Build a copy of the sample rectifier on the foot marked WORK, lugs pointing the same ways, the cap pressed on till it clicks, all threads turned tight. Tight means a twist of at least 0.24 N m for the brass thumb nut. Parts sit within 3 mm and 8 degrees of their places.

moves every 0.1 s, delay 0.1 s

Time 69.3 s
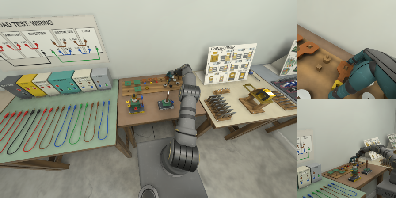C551 R544644429462592494484500599050t513496604i513580606m505536562e550584333 E490552

Rt500508502i500496501m500500499
Rt500513502i500490501m500500497
Rt500514502i500488502
Rt500512501i500488502m500500497
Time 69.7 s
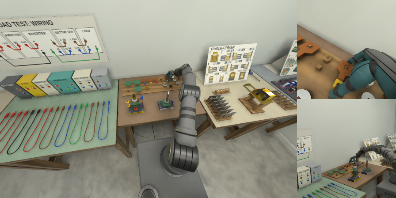C551 R544644429462592494484500599047t513499605i513580606m505536560e550584333 E490552

Rm500500497
Rt500510501i500487502
Rm500500497
hold
Ri500489501m500500497
hold
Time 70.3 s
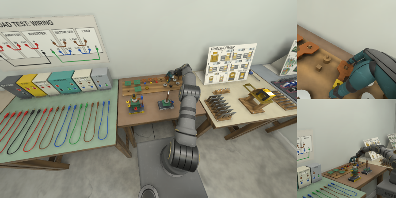C551 R544644429462592494484500599047t512498605i513580606m505536556e550584333 E490552

hold
R500499500
R500498500t501512501m500501499
hold
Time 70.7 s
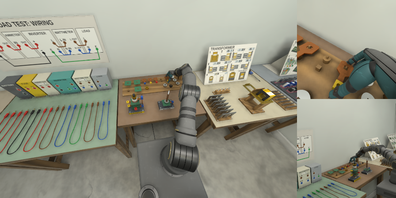C551 R544643429462592494484500599047t512497605i513579607m505536554e550584333 E490552

hold
hold
hold
hold
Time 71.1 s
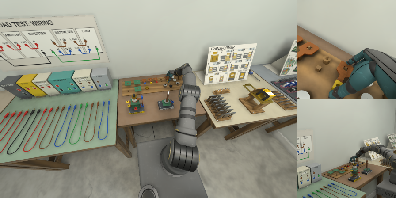C551 R544643429462592494484500599048t513497605i513578607m505537553e550584333 E490552

hold
R500500499
hold
hold
R500500499
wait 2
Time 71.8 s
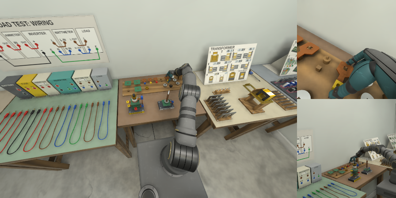C551 R544643429462592494484500599048t513497605i513578607m505537553e550584332 E490552

hold
R500502500t500506501i500496501
R500503500t500499500i500501500
R500503500
R500502500t500499500i500501500
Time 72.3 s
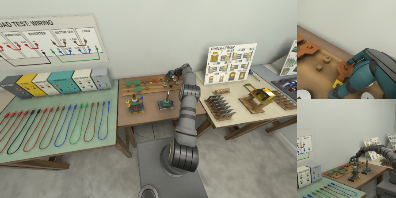C551 R544643429462592494484500599050t513496605i513580607m505537553e550584333 E490552

Rt500499500i500501500
hold
hold
hold
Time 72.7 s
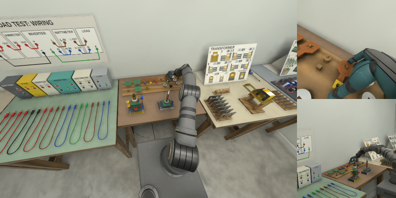C551 R544644429462592494484500599053t513494604i513581606m505537553e550584333 E490552

hold
R500500499
R500500498500499500500
hold
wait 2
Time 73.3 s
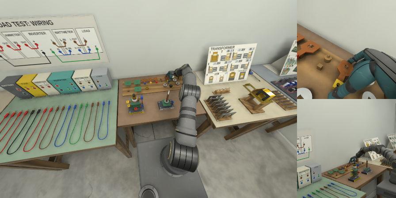C551 R544644429462592493483500599053t513494604i513582606m505537553e550584332 E490552

Rt500503500i500503499m500499509
Rt500505500
Rt500505500i500503499
hold
Rt500504501i500496501
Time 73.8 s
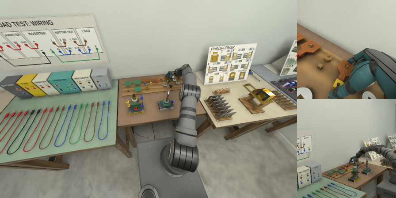C551 R544644429462592493483500599049t513498604i513583606m505536562e551584332 E490552

Rt500509501i500490502m500500498
Rt500513501i500486502m500500497
Rt500513501i500488502
Rt500514501m500500497
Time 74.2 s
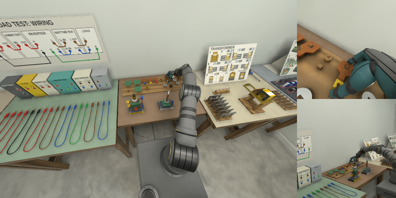C551 R544644429462592494483500599047t513499605i513580606m505536559e551584332 E490552

Rm500500497
Rt501514501
Rm500500497
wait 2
Rm500500498
R500499499
R500497499
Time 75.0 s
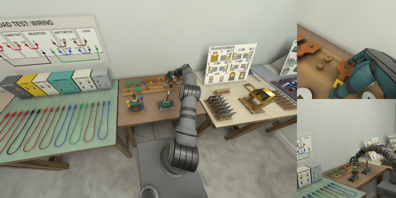C551 R544644429462592494483500599046t513499605i513580606m505536554e551584332 E490552

hold
Rm500501499
hold
hold
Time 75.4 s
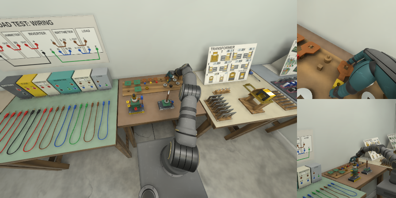C551 R544643428462592493483500599046t513500605i513580606m505537553e550583332 E490552

hold
R500501500t500506501i500495501
R500503500t500499500i500501500
hold
Rt500499500i500502499
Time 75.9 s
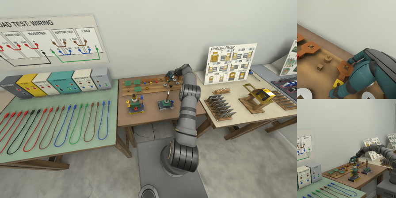C551 R543644429462592493483500599049t513498605i513582606m505537553e550584332 E490552

Rt500498500
Ri500502499
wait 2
Ri500503499
hold
Ri500503499
hold
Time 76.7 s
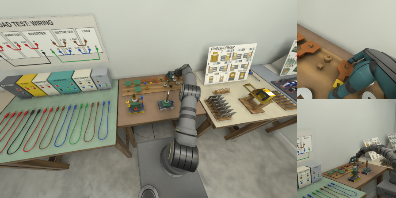C551 R543644429462592493483500599052t513496605i513584606m505537553e551584332 E490552

Ri499503499
hold
hold
Ri500501499
R500499500500499500500i500499500
Ri500498500
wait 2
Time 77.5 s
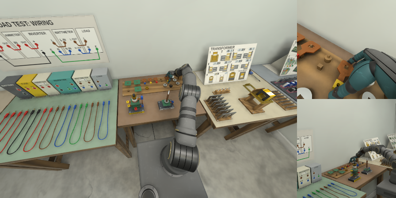C551 R543644429462592493482500598051t513496605i512582606m505537553e551584332 E490552

Rt500502501i501501500m500499510
Rt500507501i501496501m500499508
Rt500513502i500490502m500500504
Rt500515501i500487502m500500498
Rt500512501
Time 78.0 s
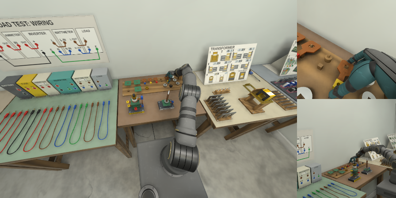C551 R543644429462592493482500598047t513499605i513582606m505537559e551584332 E490552

Rm500500497
Rt501510501
Rm500500497
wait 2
Rm500501498
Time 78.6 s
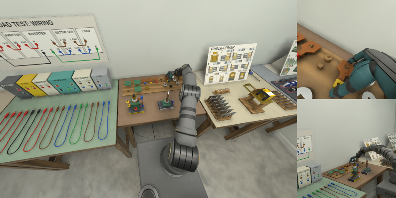C551 R543644429462592493482500598046t513499605i513580606m506537554e551584332 E490552

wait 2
R501498500
R500497500
hold
R500498500
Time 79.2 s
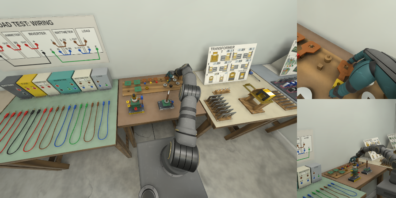C551 R544643429462592493482500598047t513499605i513580606m505537553e551584332 E490552

hold
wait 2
R500495500
R500490499500501500500
R500479497500503500500
